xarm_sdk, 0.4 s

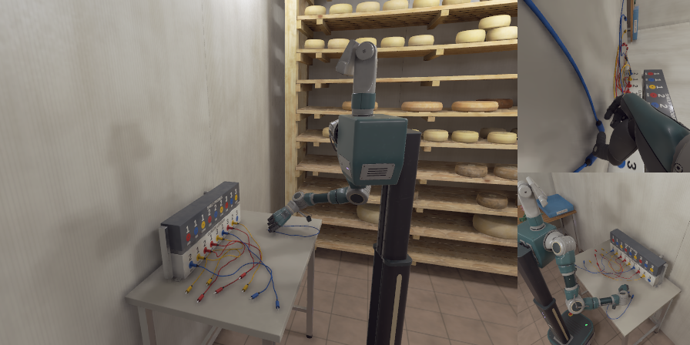R 343 -437 11, 62 -32 -71, 46 89 0, 14, tips 17 27 107, 17 67 108, 7 44 74, -10 40 66, -21 39 59. Base. Camera 411 1027 733, -1 -96 -27, -100 1 -2
arm.set_servo_cartesian([342.9, -437.5, 11.5, 179.9, 44.4, 152.4])
arm.set_gripper_position(121)
arm.move_thumb(17.4, 26.7, 106.5)
arm.move_index(17.2, 67.3, 107.6)
arm.move_middle(6.6, 43.5, 74.4)
arm.move_ring(-9.6, 40.0, 66.2)
arm.move_little(-21.0, 39.2, 59.3)
base.move(0.0, 0.0, 0.0)

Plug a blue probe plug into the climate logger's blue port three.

arm.set_servo_cartesian([343.6, -437.3, 10.3, 179.9, 44.8, 152.2])
arm.move_thumb(17.8, 26.1, 107.0)
arm.move_index(17.2, 67.3, 108.0)
arm.move_middle(6.6, 43.6, 74.1)
arm.move_little(-21.2, 39.3, 59.2)
base.move(0.0, -0.1, 0.0)
